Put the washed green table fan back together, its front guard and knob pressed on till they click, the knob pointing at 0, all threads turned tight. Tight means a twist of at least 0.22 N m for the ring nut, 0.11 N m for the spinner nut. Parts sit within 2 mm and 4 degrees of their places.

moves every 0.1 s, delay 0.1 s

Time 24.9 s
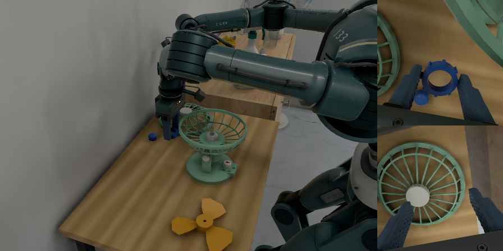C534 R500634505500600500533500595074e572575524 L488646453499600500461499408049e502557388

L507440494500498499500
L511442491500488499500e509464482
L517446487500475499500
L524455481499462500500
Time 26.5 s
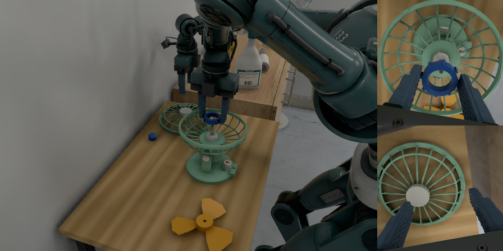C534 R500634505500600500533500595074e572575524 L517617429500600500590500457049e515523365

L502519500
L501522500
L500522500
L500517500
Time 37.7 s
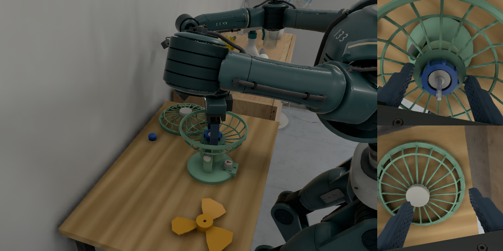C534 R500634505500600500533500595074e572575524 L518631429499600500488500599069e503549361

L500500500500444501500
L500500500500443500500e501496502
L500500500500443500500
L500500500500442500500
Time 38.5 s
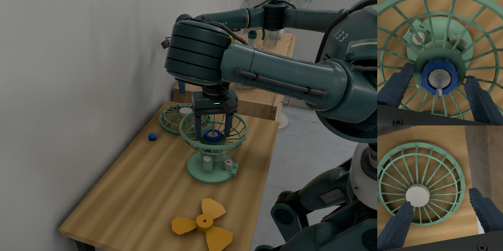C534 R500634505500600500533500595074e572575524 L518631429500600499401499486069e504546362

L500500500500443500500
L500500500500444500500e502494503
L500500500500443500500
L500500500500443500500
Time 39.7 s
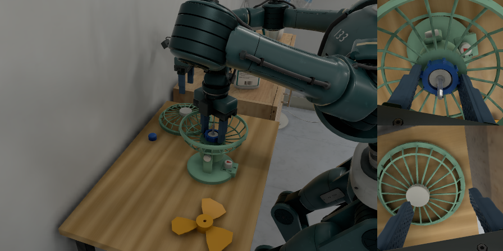C534 R500634505500600500533500595074e572575524 L518631429499600500569500428050e506540365

hold
L499500501500500500494
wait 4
L499500501500524500500
L499500501500547500500e499503499
L500500501500556500500
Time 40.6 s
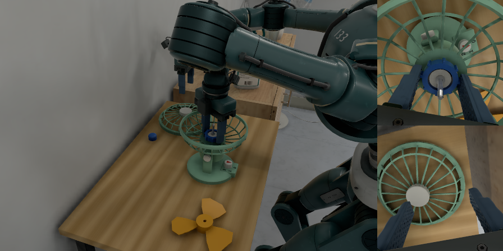C534 R500634504500600500533500595074e572575524 L518631429499600499552500414049e505541365

L500500501500558500500
L500500500500559499500
L500500500500559499500e499504498
L500500500500558499500
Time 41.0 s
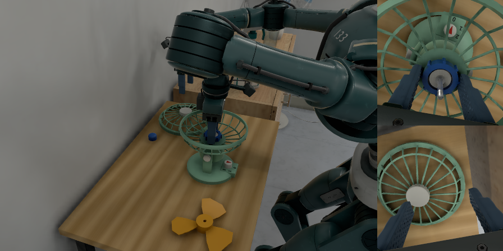C534 R500634505500600500533500595074e572575524 L518631429499600500470499405049e505543363

L500500500500558500500
L500500500500557500500e499503499
L500500500500557499500
L500500500500557499500
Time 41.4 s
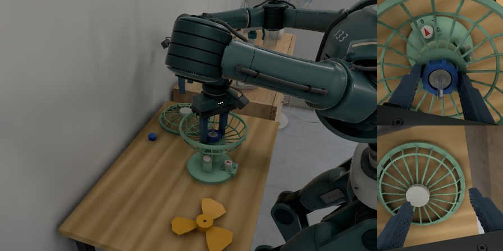C534 R500634505500600500533500595074e572575524 L518631429499600500413499450049e504545363

L500500500500557499500
L500500500500558499500e499503498
L500500500500558499500
L500500500500557499500
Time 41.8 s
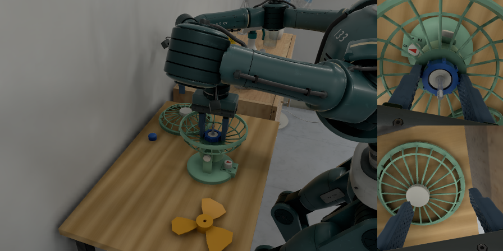C534 R500634505500600500533500595074e572575524 L518631429498600500405499532049e504547362

L500500500500556499500e500502499
L500500500500557499500
L500500500499557499500
L499500500499556499500
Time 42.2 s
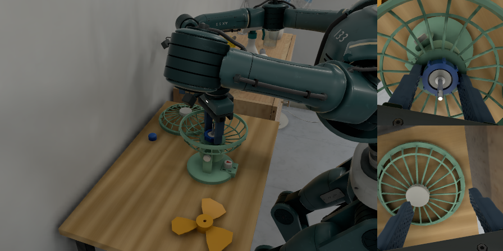C534 R500634505500600500533500595074e572575524 L518631429499600500472499596049e503548361

L500500500499557499500e499502501
L500500500499557500500
L500500500500558500500
L500500501500557500500e500501501
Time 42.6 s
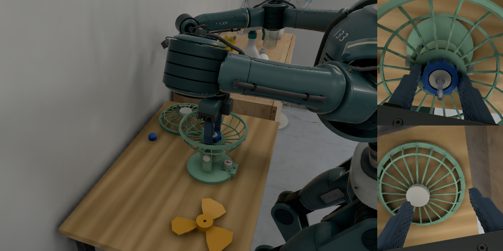C534 R500634505500600500533500595074e572575524 L518631429499600500552500585049e503550360

L500500501500558500500
L500500501500557500500
L500500501500554500500e499503500
L500500501500535500500
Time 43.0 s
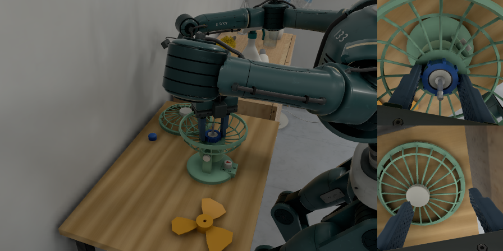C534 R500634504500600500533500595074e572575524 L518631429499600500598501519049e503551360

L500500501500510500520
L500500501500480500500
L500500500499458500500e501495503
L501500499499449500500
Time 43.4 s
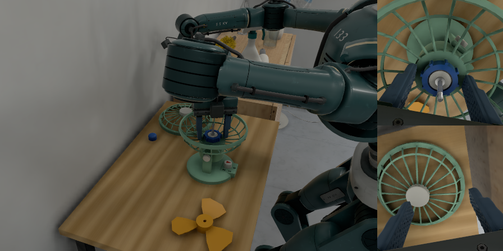C534 R500634505500600500533500595074e572575524 L518631429499600500598501519066e503552360

L500500500500448500500
L500500500500447500500
L500500500500447500500e501496501
L501500500500446501500
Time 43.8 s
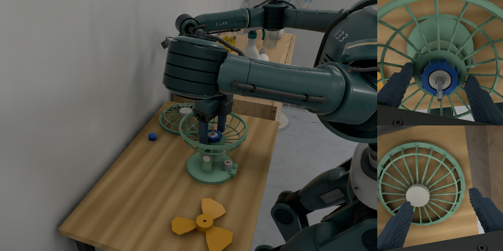C534 R500634505500600500533500595074e572575524 L518631429499600500565501576069e503550361

L500500500500447501500
L500500500500447500500
L500500500500447500500e501495502
L500500500500447500500
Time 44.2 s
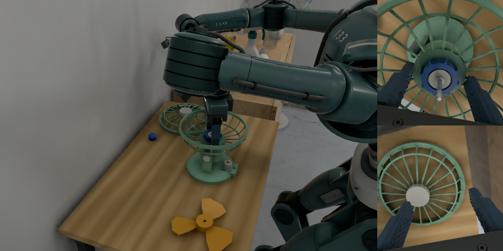C534 R500634505500600500533500595074e572575524 L518631429499600500481500598069e503549361

L500500500500448500500
L500500500500448500500
L500500500500447500500e501496502
L500500500500447500500
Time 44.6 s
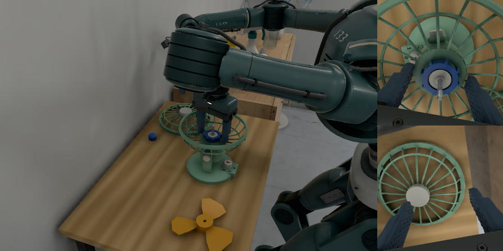C534 R500634505500600500533500595074e572575524 L518631429499600500418500557069e503548361

L500500500500450501476
L500500500500468500500
L500500500500489500500
hold
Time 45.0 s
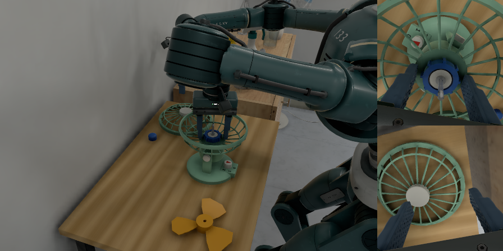C534 R500634505500600500533500595074e572575524 L518631429499600500400499502055e504547362

hold
hold
L500500500500500500494
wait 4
L500500500500524500490e500499501
L500500500500547500500
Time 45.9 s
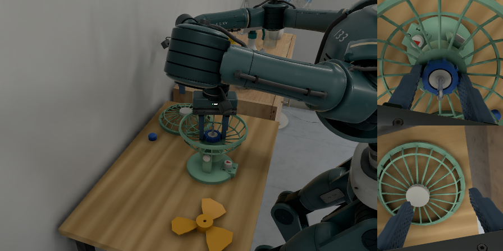C534 R500634505500600500533500595074e572575524 L518631429499600500400499506049e504547362

L500500500500556500500
L500501500500557500500e499504498
L500501500500557500500
L500501500500558500500
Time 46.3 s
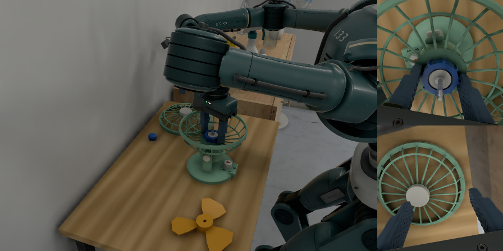C534 R500634505500600500533500595074e572575524 L518631429499600500437500578049e503548361

L500501500500557499500e500501501
L500501500500556499500
L500502500500547500500
L500502500500537500500
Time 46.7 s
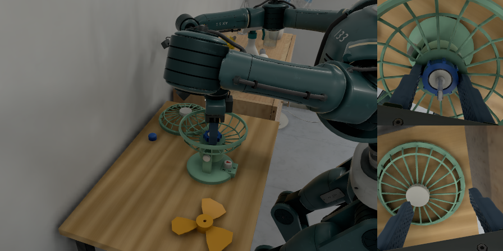C534 R500634505500600500533500595074e572575524 L518631429499600500514500599049e503549361

L500502501500527499500
L500502501500519499500
L500502501500513500500
L500502501500509500500
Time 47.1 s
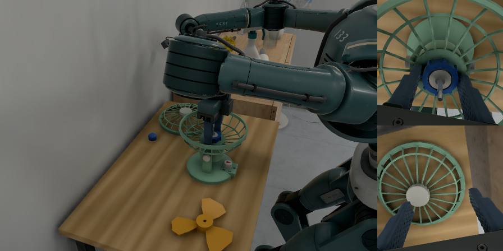C534 R500634504500600500533500595074e572575524 L518631429499600500546501589049e503550361

hold
hold
L500500500500500500500
hold
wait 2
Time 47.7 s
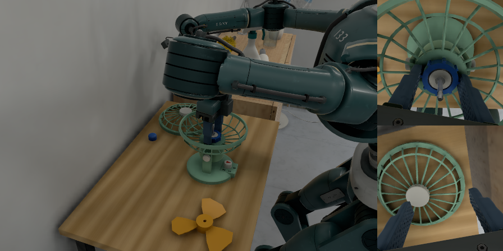C534 R500634505500600500533500595074e572575524 L518631429499600500553501585049e503551360

L500500500500500500513
hold
hold
hold
L500499500
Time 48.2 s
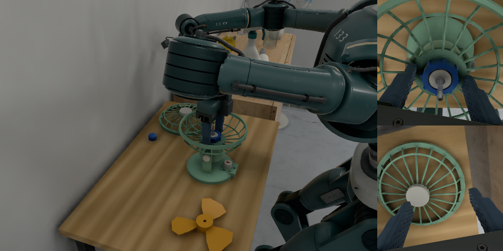C534 R500634505500600500533500595074e572575524 L518631429499600500553501585062e503551360

L500488501500501500500
L500474501500501500508
L500465498
L499462495
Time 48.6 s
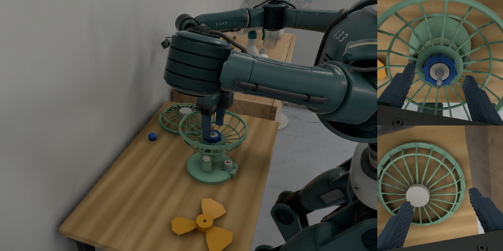C534 R500634505500600500533500595074e572575524 L518624429499600500554501584068e504548359

L497469483500499500500
L496480467e513495462
L494490452500499500500e518505447
L492498442500498500500e524517439
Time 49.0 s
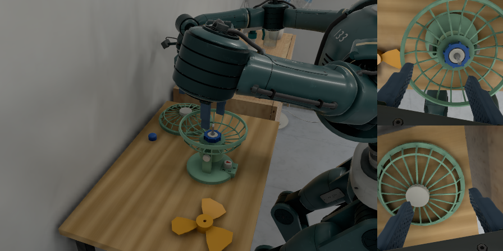C534 R500634505500600500533500595074e572575524 L517613421499600500553501585070e508544348

L492507437e531526435
L492515439499498500500
L493526442499498500500
L493536447499498500500
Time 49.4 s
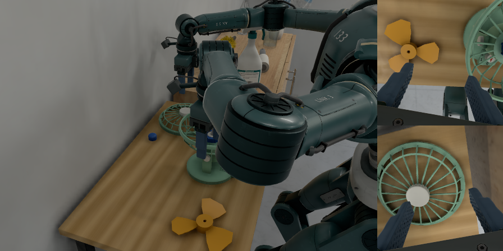C534 R500634504500600500533500595074e572575524 L513615396499600500550500586070e520554321

L495545458
L496550469499498500500
L498544482
L499532492
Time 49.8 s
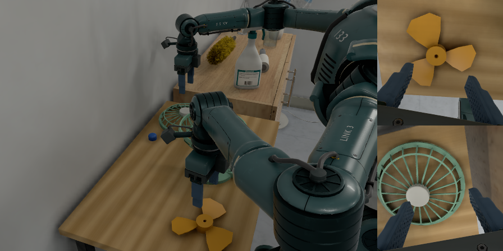C534 R500634505500600500533500595074e572575524 L511636377500600500548500588070e535568307

L499518497
L500506499
hold
hold
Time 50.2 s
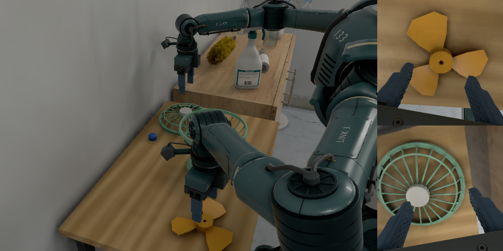C534 R500634505500600500533500595074e572575524 L511642376499600500548501588070e535569307

L500511501500499500500
L501521501
L501524500
L501522500500500500483
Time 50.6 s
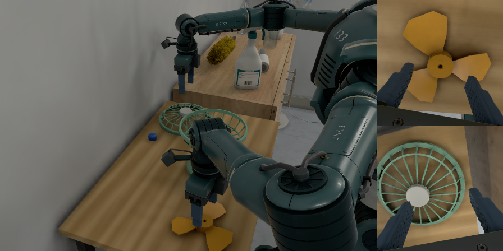C534 R500634505500600500533500595074e572575524 L511648376499600499547501588070e533569308

Re500500499 L500517500e496505503
L500513500e498505502
L500507500
hold
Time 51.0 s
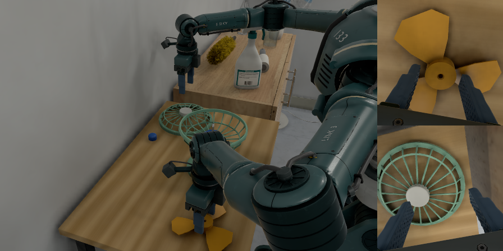C534 R500634505500600500533500595074e572575524 L511654376500600499547501588053e531571310

L500500500
hold
L500500500500500500460
L500500500500500500460
L500500500500500500460
L500500500500500500460
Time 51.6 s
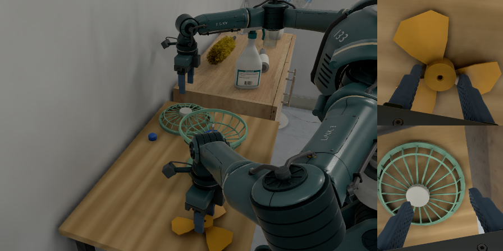C534 R500634505500600500533500595074e572575524 L511655376499600500547501588044e531571310

L500500500500500500490
L500500500500500500490
L500498500500500500490
L500486500
L500471500
